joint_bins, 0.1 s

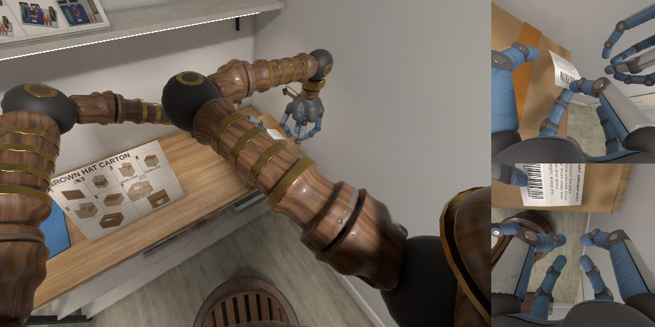R joints -42 97 95 109 -94 -83 43, 646 -331 304, 0 0 -100, -34 -94 0, 42, tips 0 -30 179, 30 0 179, 0 31 179, -31 0 179. L joints 18 95 -122 86 18 24 -111, 712 -209 267, -1 -91 -42, 3 -42 91, 0, tips 0 5 175, 84 0 179, 0 -10 178, -85 0 179. Torso joints 388. Base. Camera 114 -14 846, 61 -11 -78, -18 -98 0

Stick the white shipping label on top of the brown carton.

128 128 128 128 128 128 128 55 128 128 128 128 128 128 128 128 128 128 128 128 128 129 128 129 128 126 128 0 128 128 128 128 128 128 128 128 128 128 128 128 127 128 128 128
